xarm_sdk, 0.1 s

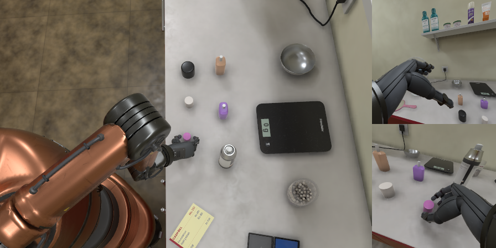R 478 -188 24, 50 37 -78, 60 -80 1, 23, tips 13 14 104, 13 63 105, 5 37 62, -8 34 55. L 559 190 377, 16 -82 -56, -90 12 -43, 81, tips 13 10 103, 18 -89 104, 3 -89 105, -11 -90 102. Camera 295 -429 1016, 20 26 -94, 69 -72 -5
right.set_servo_cartesian([478.2, -188.3, 24.3, 179.1, -38.6, 37.6])
right.set_gripper_position(245)
right.move_thumb(12.7, 14.1, 104.3)
right.move_index(13.1, 63.0, 105.0)
right.move_middle(5.3, 36.8, 62.3)
right.move_ring(-8.4, 33.9, 55.2)
left.set_servo_cartesian([558.8, 190.2, 376.5, -142.5, -45.5, -126.0])
left.set_gripper_position(850)
left.move_thumb(12.6, 10.3, 103.3)
left.move_index(17.8, -89.0, 104.3)
left.move_middle(3.3, -89.5, 105.3)
left.move_ring(-10.6, -90.1, 102.1)

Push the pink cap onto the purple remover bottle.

right.set_servo_cartesian([480.1, -187.4, 20.9, 179.1, -38.5, 37.6])
right.set_gripper_position(189)
right.move_thumb(12.6, 17.3, 104.3)
right.move_index(13.1, 59.1, 105.0)
right.move_middle(5.3, 36.9, 62.0)
right.move_ring(-8.4, 33.9, 55.3)
left.set_servo_cartesian([558.6, 190.3, 376.7, -142.5, -45.4, -126.0])
